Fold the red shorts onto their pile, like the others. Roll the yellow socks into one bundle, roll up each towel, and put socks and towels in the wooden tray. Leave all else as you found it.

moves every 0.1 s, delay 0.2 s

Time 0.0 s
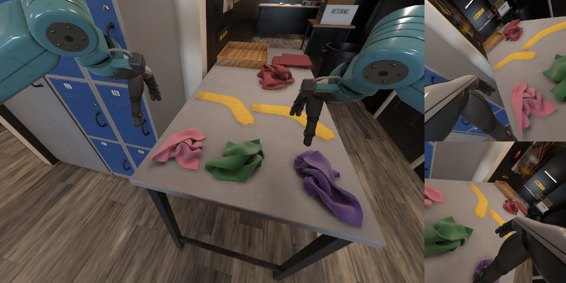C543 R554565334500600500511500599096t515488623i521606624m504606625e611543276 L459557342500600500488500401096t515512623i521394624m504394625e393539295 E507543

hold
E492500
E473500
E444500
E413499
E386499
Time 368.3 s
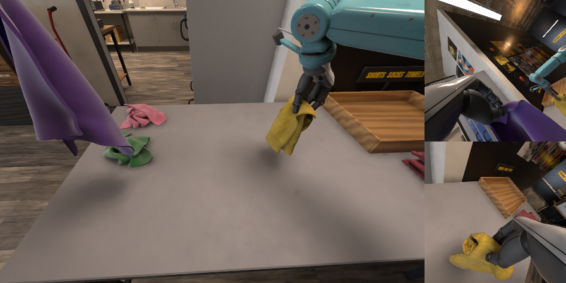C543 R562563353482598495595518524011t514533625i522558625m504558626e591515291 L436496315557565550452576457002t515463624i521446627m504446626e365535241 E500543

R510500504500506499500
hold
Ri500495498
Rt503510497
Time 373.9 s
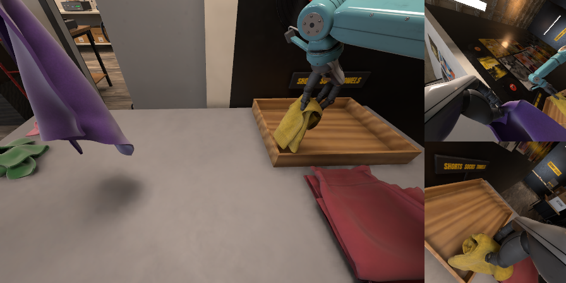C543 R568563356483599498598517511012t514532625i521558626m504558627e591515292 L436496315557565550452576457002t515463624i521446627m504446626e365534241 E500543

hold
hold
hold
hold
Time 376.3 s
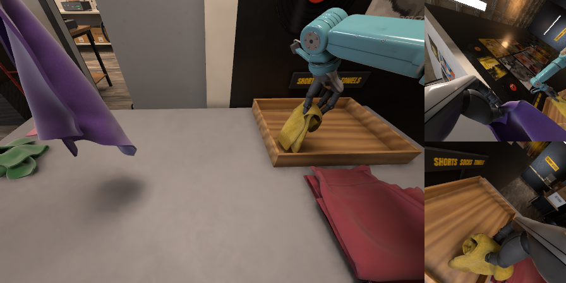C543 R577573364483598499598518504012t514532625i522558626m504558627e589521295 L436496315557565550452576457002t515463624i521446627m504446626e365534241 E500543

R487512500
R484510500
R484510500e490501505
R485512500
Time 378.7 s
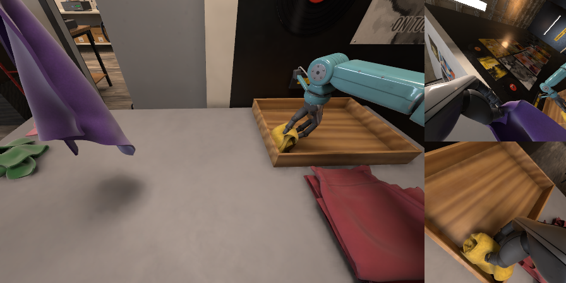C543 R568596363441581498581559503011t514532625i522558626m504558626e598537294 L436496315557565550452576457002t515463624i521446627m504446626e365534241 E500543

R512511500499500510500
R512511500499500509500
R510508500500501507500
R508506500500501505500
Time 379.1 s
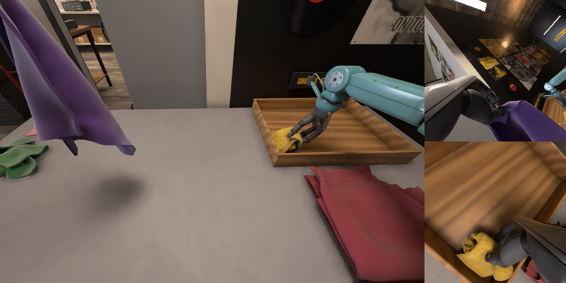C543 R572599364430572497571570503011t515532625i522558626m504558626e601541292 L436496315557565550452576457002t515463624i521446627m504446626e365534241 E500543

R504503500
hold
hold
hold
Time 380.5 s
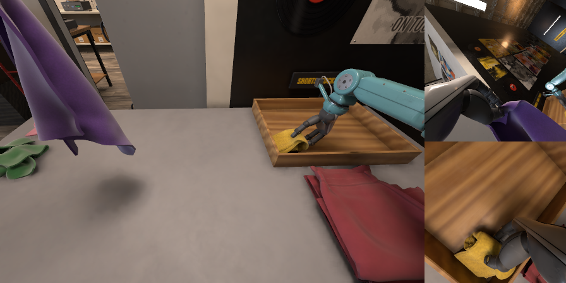C543 R576600364426567498567574502025t515527624i521567625m504567625e602543291 L436496315557565550452576457002t515463624i521446627m504446626e365534241 E500543

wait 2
R505496500500499498500t500494500i500506500m500506500
R510491500500499495500t500488500i500512500m500512500e500490500
R511485500500500491500t500486500i500514500m500514500e499485500
R510481501501500488500e498482501
R506480501501497486500e495483503
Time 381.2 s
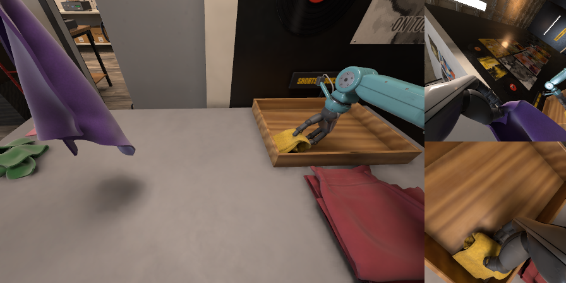C543 R579598363429571497571571503041t515519624i521575625m504575625e602540291 L436496315557565550452576457002t515463624i521446627m504446626e365534241 E500543

R502481501501495486500
R499482501501494486500
R498483500501493486500
R497483500502491487500
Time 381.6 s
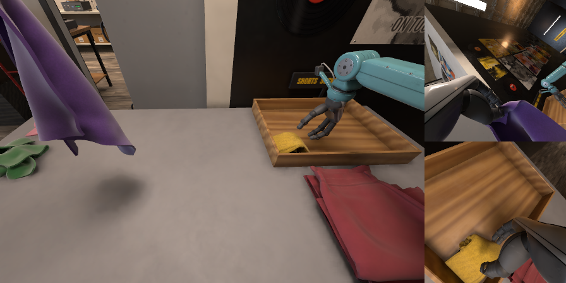C543 R581590364445584496583555507054t515512624i521581625m504582625e600533292 L436496315557565550452576457002t515463624i521446627m504446626e365534241 E500543

R497484499502490488500
R496485497502489488500
R494486495503489489500
R492487494504489490500
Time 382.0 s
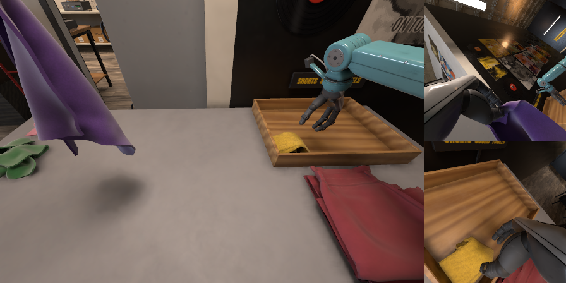C543 R581584364461592492590540519055t515512624i521581625m504582625e599529292 L436496315557565550452576457002t515463624i521446627m504446626e365534241 E500543

R491487492504488491500
R490489489503488491500
R488490488503487492500
R487490487503487493500
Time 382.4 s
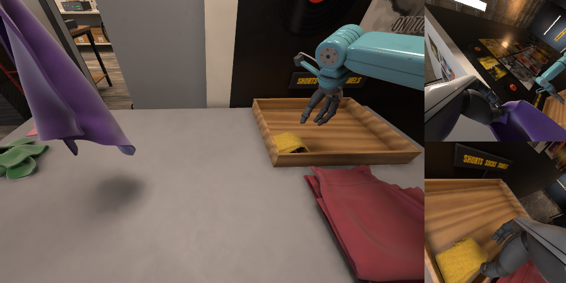C543 R578578360479598493590522538055t515512624i521581625m504582625e601524289 L436496315557565550452576457002t515463624i521446627m504446626e365534241 E500543

R486491486503487494500e507490492
R485491485504486494500e505489492
R485492484504486495500
R484494484503486496500
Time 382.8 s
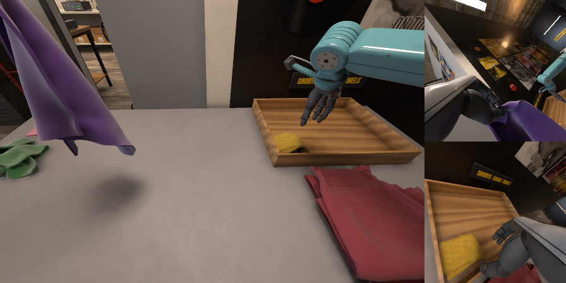C543 R572574355492600495582510556055t515512624i521581625m504582625e604520286 L436496315557565550452576457002t515463624i521446627m504446626e365535241 E500543

R484494484503486496500
R487496486502488497500
R491497491501491499500
R495499496500495500500
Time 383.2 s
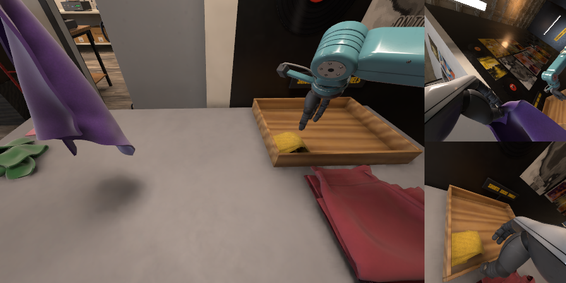C543 R566570348499600500569501573055t515512624i521581625m504582625e607517283 L436496315557565550452576457002t515463624i521446627m504446626e365534242 E500543

hold
hold
R498500498502498500500t500498500i500502500m500502500 L502500501
R495499496504494500500t500492500i500508500m500508500 L504500502
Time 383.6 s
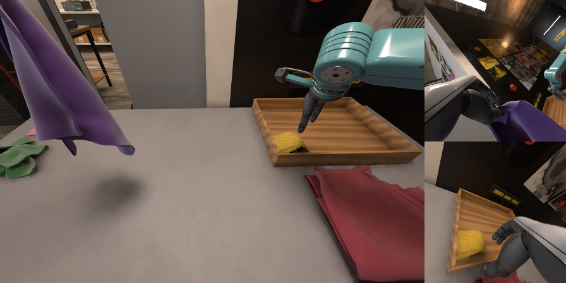C543 R564570346500600500564500577055t515512624i521581625m504582625e607517282 L436496315557565550452576457002t515463624i521446627m504446626e365534242 E500543

R492497494506490500500 L506500504
R490497492508488500500 L507500505
R489497491508487500500 L508500505
R489496491508487500500 L508499505
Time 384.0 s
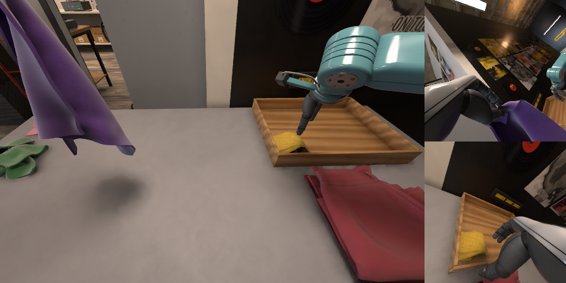C543 R562569345500600506557496582067t515506624i521588625m504588625e609518280 L438496316557565550452576457002t515463624i521446627m504446626e365534243 E500543

R489496492509487500500e511501489 L508499506
R489497492509487500500e510503490 L508500506
R489497492508486500500e511504489 L509500505
R489498492508486501500 L508500505
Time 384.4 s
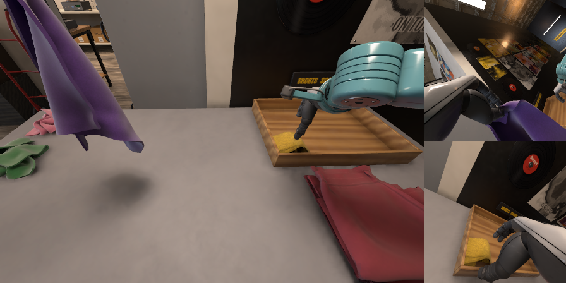C543 R557568341498598518540484590070t515504624i521589625m504589625e614519276 L441496318557565550452576457002t515463624i521446627m504446626e366533246 E500543

R490497492508487501500 L508499506
R489497491509487500500 L508499505
R489497492509487500500 L508500505500499500500
R490497492508487500500 L508500506
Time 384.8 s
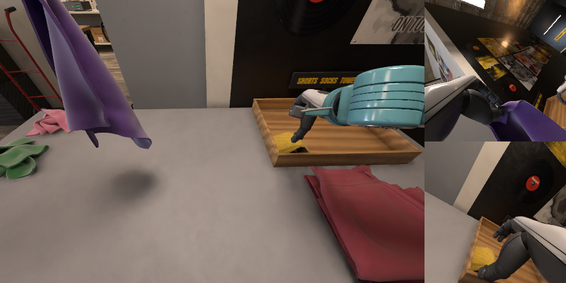C543 R552566338492595531519471594070t515504624i521589625m504589625e620523271 L445496321557565550452576457002t515463624i521446627m504446626e368532251 E500543

R490497492508486500500 L508500506
R489498492509486500500 L508500505
R489498492509487501500 L508499505
R490498492508487501500 L508499505
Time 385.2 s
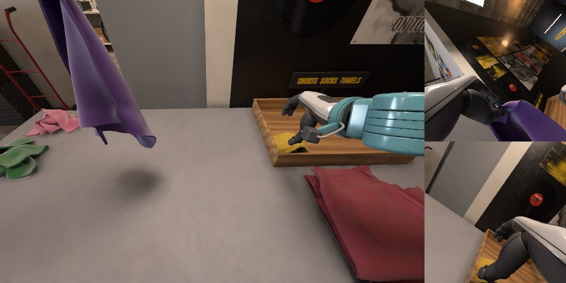C543 R547565335485590541500459591070t515504624i521589625m504589625e624527266 L449496323557565551452576457002t515463624i521446627m504446626e369531254 E500543

R490497492508486500500 L508500505
R490497493508486500500 L508500505
R490497494508486500500e506506489 L508500506
R490497494509487501500e506506489 L508500506
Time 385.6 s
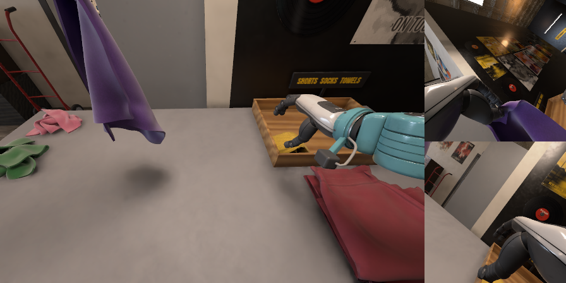C543 R542563332475584548482447583070t515504624i521589625m504589625e627531261 L452496326557565551452576457002t515463624i521446627m504446626e370530258 E500543

R490497494509487501500 L508499505
R490498492508486500500 L508499505
R490498491508486500500 L508500506
R490497492509487500500 L508500505501499499500
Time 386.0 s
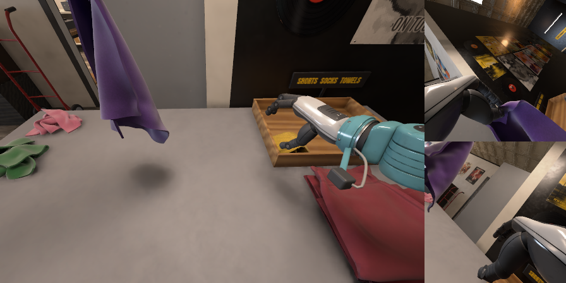C543 R538562329466578552469438572070t515504624i521589625m504589625e629533258 L455496328557565551452576457002t515463624i521446627m504446626e372529260 E500543

R492497494507490501500 L506500504
R494499496505493501500 L504500503500500500500
R497500498502496500500 L502500502
hold
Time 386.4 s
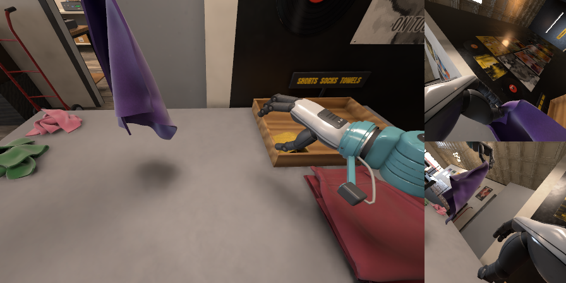C543 R533561326456571554456430556070t515504624i521589625m504589625e630537255 L459496330557564552453577457002t515463624i521446627m504446626e373528263 E500543

hold
hold
hold
hold
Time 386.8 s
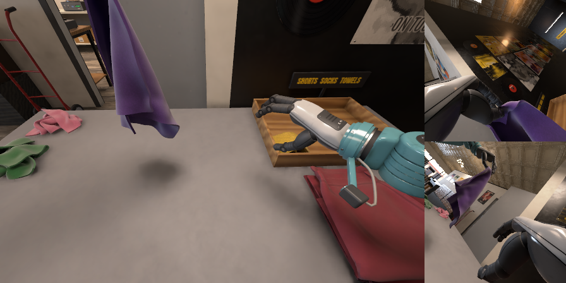C543 R532561325455571554454429554070t515504624i521589625m504589625e630537254 L459496330557564551452577457002t515463624i521446627m504446626e374528264 E500543

hold
hold
hold
hold
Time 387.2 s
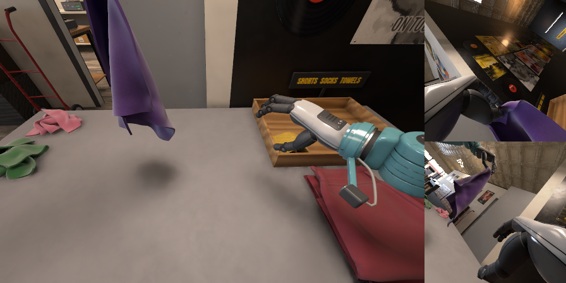C543 R532561325455571554455430554070t515504624i521589625m504589625e630537254 L459496330557564551452577457002t515463624i521446627m504446626e374528264 E500543

hold
hold
hold
hold
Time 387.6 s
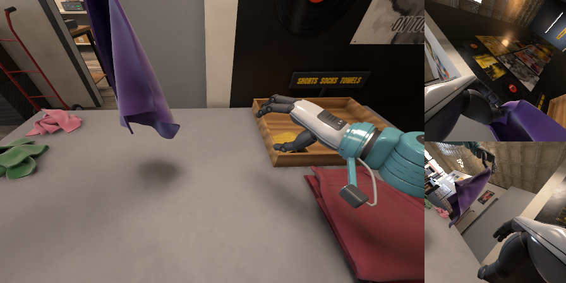C543 R532561325455571554455430554070t515504624i521589625m504589625e630537254 L459496330557564551452577457002t515463624i521446627m504446626e374528263 E500543

hold
hold
hold
hold
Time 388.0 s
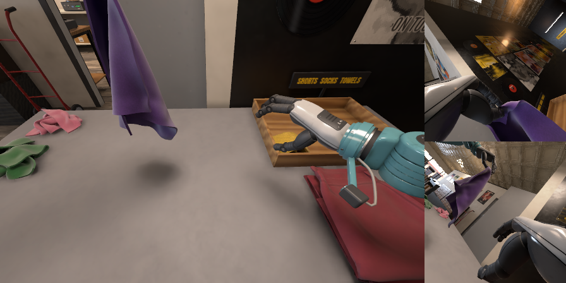C543 R532561325455571554455430554070t515504624i521589625m504589625e630537254 L459496330557564551452577457002t515463624i521446627m504446626e374528263 E500543

hold
hold
hold
hold
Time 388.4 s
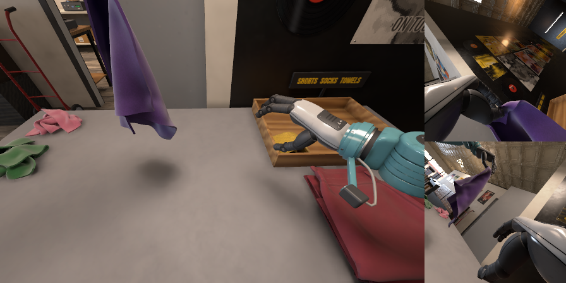C543 R532561325455571554455430554070t515504624i521589625m504589625e630537254 L459496330557564551452577457002t515463624i521446627m504446626e374528263 E500543

hold
hold
hold
hold
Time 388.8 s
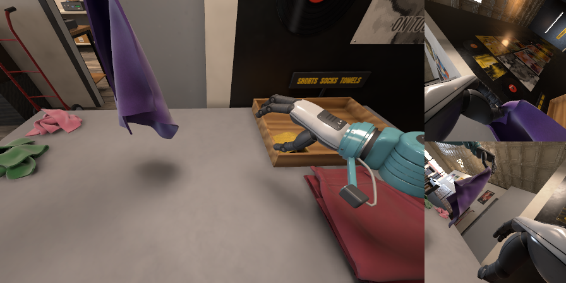C543 R532561325455571554455430554070t515504624i521589625m504589625e630537254 L459496330557564551452577457002t515463624i521446627m504446626e374528263 E500543

hold
hold
hold
hold
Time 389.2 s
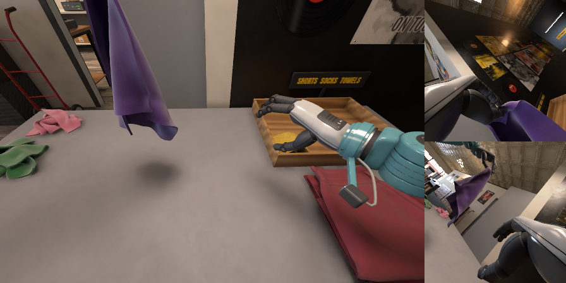C543 R532561325455571554455430554070t515504624i521589625m504589625e630537254 L459496330557564551452577457002t515463624i521446627m504446626e374528264 E500543

hold
hold
hold
hold
